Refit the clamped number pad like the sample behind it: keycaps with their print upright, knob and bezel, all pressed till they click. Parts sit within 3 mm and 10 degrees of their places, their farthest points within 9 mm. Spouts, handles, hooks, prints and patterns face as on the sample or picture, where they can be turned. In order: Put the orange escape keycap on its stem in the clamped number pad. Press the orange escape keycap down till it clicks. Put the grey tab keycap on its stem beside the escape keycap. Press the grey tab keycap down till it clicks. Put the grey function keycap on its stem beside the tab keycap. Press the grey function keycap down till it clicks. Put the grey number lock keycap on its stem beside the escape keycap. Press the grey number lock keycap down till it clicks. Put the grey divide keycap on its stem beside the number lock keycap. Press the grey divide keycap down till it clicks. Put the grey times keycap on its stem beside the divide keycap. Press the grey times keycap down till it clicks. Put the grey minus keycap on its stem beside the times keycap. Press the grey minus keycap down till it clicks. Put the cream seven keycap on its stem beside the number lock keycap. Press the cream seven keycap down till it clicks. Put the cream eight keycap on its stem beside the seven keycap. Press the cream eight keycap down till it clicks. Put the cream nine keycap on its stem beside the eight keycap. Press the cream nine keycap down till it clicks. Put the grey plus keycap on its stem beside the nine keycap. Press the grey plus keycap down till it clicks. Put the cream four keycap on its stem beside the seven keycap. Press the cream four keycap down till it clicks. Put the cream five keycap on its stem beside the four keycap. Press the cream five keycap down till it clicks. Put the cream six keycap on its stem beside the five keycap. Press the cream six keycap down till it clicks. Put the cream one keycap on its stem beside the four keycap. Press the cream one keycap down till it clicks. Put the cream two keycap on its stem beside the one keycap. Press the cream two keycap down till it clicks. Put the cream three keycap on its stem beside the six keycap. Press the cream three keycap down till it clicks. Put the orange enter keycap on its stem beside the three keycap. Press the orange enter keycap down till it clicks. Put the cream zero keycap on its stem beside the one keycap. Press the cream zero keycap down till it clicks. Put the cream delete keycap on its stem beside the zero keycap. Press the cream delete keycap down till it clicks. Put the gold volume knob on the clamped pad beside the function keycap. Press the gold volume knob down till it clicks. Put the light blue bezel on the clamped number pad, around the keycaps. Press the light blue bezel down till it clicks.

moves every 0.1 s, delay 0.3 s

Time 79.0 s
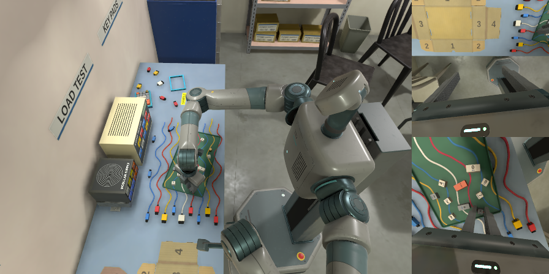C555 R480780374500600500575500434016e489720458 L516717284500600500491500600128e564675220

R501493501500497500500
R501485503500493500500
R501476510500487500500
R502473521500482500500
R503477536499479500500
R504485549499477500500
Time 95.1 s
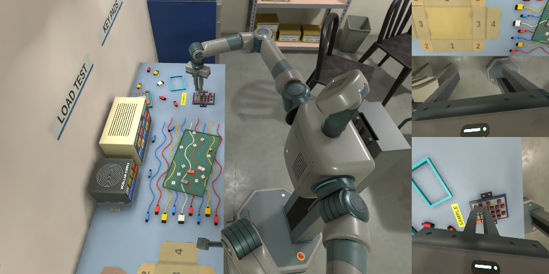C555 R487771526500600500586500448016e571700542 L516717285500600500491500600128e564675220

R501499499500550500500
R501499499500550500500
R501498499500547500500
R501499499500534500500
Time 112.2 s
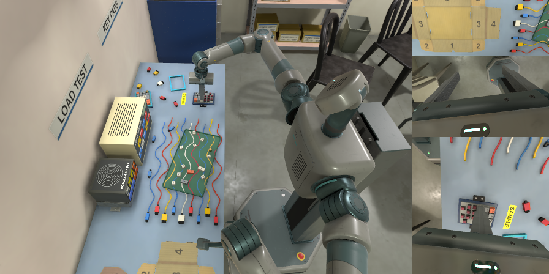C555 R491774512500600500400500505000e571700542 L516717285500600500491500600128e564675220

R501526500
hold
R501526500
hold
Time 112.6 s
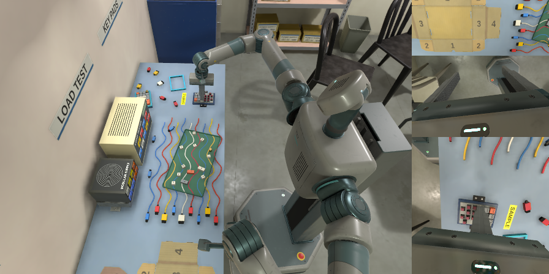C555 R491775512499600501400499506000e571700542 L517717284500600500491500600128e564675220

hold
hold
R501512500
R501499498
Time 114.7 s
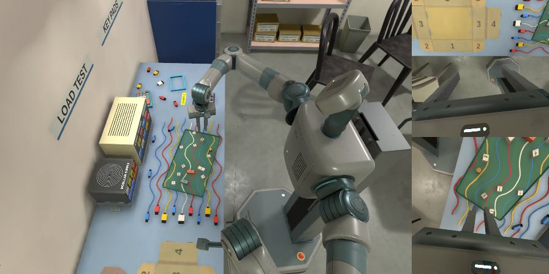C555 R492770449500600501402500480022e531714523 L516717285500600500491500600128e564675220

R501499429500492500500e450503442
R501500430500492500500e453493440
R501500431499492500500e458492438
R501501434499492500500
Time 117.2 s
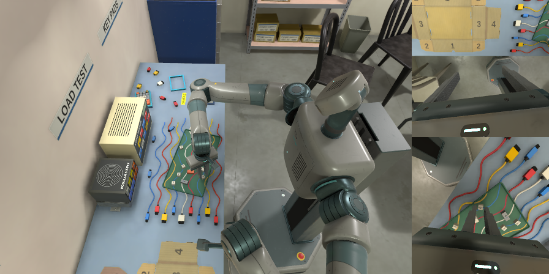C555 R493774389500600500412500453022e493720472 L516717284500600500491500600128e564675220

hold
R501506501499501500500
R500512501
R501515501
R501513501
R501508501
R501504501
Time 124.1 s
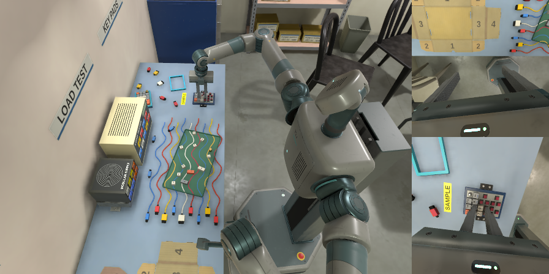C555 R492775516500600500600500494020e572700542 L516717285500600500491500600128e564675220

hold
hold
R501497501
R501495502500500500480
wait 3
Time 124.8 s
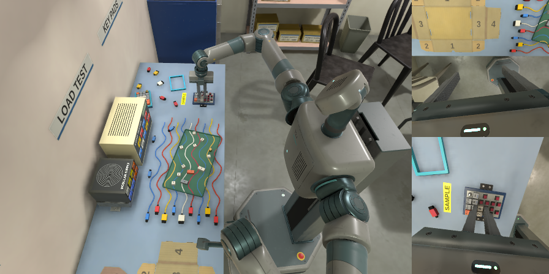C555 R492775516500600500600500495008e572700542 L516717285500600500491500600128e564675220

R501500500
R501506500
R502513499
R502519499
R502524499
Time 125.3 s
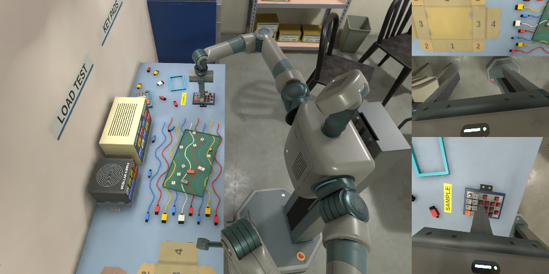C555 R491774516500600500600500494000e572700542 L516717285500600500491500600128e564675220

R502526499
hold
hold
hold
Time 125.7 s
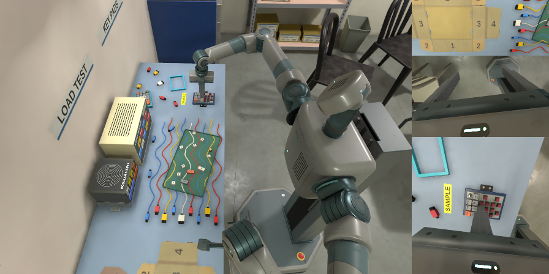C555 R491775517499600500600501494000e573700542 L517717284500600500491500600128e564675220

hold
hold
R502512499
R502498498
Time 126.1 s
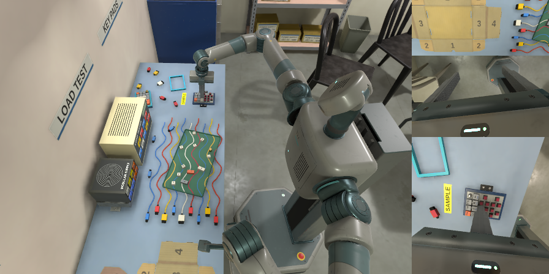C555 R491775517498600500600502494000e572700542 L517717284500600500491500600128e564675220

R500489493
R498481484500500500526
R493480466
R490486450
R486494439500499500500
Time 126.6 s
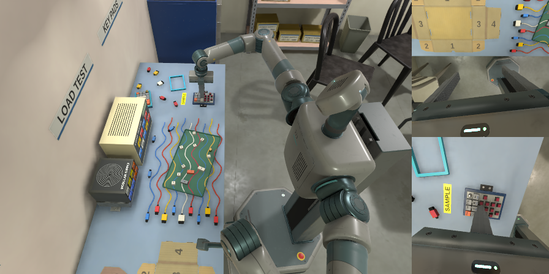C555 R491774516501600500600499494000e571700542 L516717285500600500491500600128e564675220

R484498436
R483500435
R484500435
R485499434e449515478
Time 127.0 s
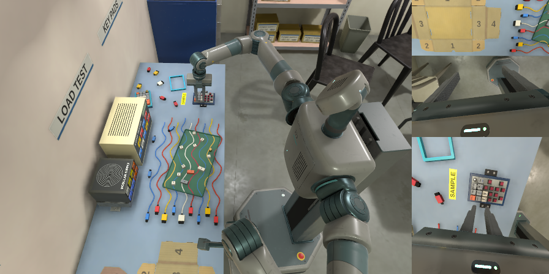C555 R488770502500600500600500494026e564703540 L517716284500600500491500600128e564675220

R485499435e448512475
R484498435e447513471
R484499435e447515467
R484499434e447513464
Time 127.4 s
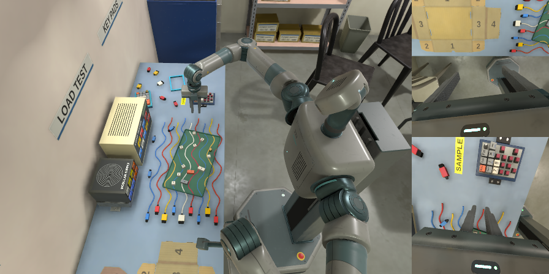C555 R482770478500600500600500495026e544709532 L516717285500600500491500600128e564675220

R484500435e448513460
R484499435499499500500e450511458
R484499435
R484500435
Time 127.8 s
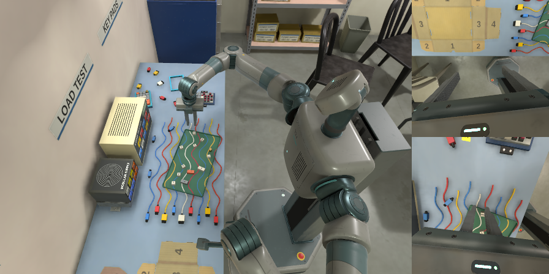C555 R477770459500600500600500495026e531713523 L516717285500600500491500600128e564675220

R484499435
R484499435
R484499435e460497446
R485500435e463490447
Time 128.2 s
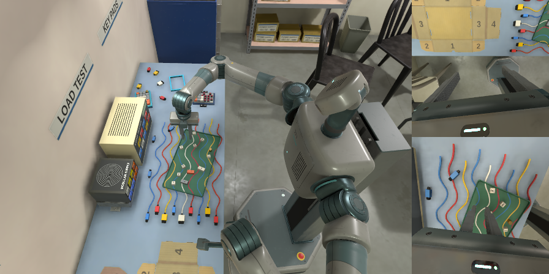C555 R471770434501600500600499496026e511717504 L516717285500600500491500600128e564675220

R484499436500499501500e466490445
R485499436e469496441
R484499436e473498441
R485501439
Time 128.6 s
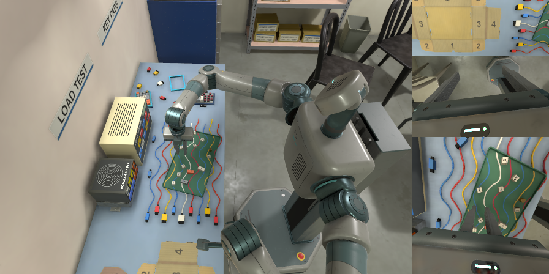C555 R466770412501600500600499496026e498715486 L516717284500600500491500600128e564675220

R486503444
R490509458
R494513472
R497511487
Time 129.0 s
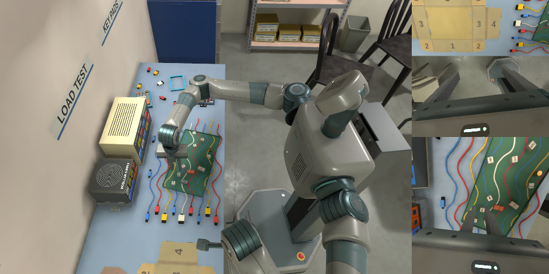C555 R461770393501600501600499497026e492714471 L516717284500600500491500600128e564675220

hold
R500501500
hold
hold
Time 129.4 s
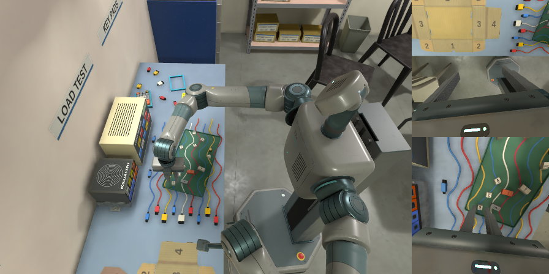C555 R458774381500600501600500497026e489716459 L516717284500600500491500600128e564675220

hold
hold
hold
R501499503
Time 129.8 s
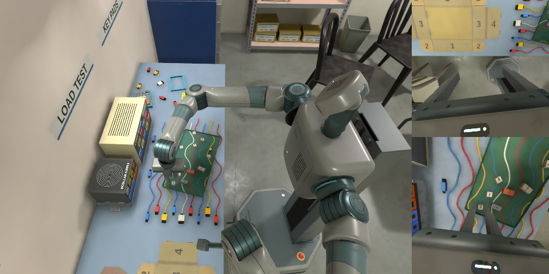C555 R458774380500600500600500497026e489716459 L516717284500600500491500600128e564675220

hold
hold
hold
hold
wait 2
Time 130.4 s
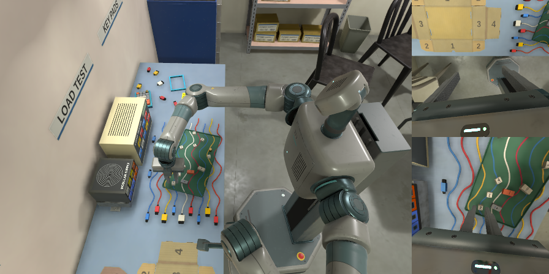C555 R458774381500600500600500497026e489716460 L516717284500600500491500600128e564675220

hold
R501506501
R501513501
R501516501
R501514501
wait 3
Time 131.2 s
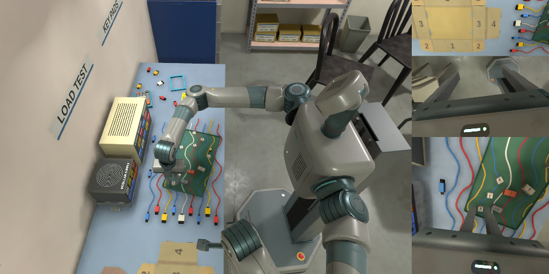C555 R458778381500600500600500497026e489719460 L516717284500600500491500600128e564675220

R501500501500500500487
hold
hold
hold
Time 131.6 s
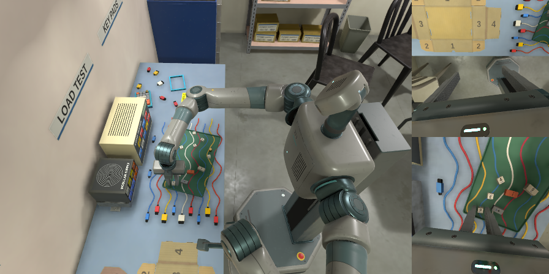C555 R458780381500600500600500497026e490719460 L516717284500600500491500600128e564675220

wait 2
R501491501500497500500
R502483504500494500500
R504474515499489500500
R509472530500485500500
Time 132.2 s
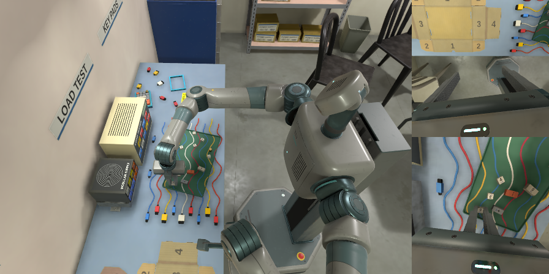C555 R458780381500600500600500497016e489719460 L516717284500600500491500600128e564675220

R513478548500482500500
R516487560500480500500
R518495568500480499500
R519498570500480499500
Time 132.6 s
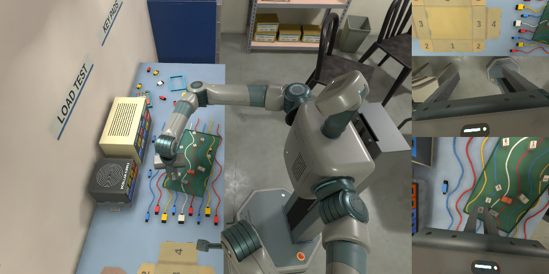C555 R460771389499600500599501513016e491714468 L516717284500600500491500600128e564675220

R519499571500481499500
R520499571500481500500
R519499571500481500500
R519499570501480500500
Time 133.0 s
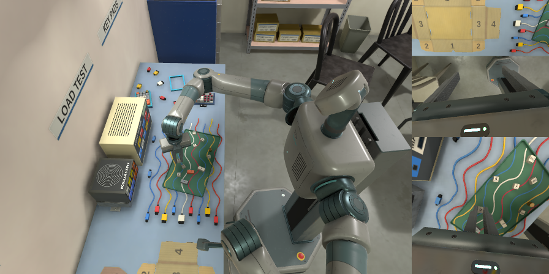C555 R465770412500600500593500536016e500713489 L516717284500600500491500600128e564675220

R519500570501480499500
R520500570501480499500
R520500571500481499500
R519499570500481500500
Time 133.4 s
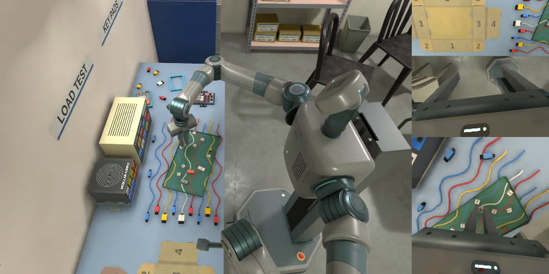C555 R470770432499600499585501553016e510712504 L516717284500600500491500600128e564675220

R519499570500481500500
R519499570501480500500
R519499570501480500500
R519499570501480500500
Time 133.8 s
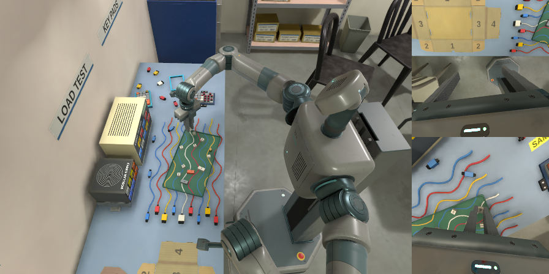C555 R476770456500600499570501571016e527710521 L516717285500600500491500600128e564675220

R519499570500480500500
R519499570500480500500
R518499570500480500500
R519499570501480501500
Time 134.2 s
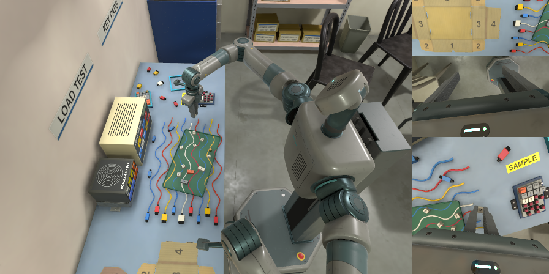C555 R483770483500600499550500587016e550705535 L516717285500600500491500600128e564675220

R518499567501481501500
R517499562501481500500
R514501549501480500500
R511503536501481500500
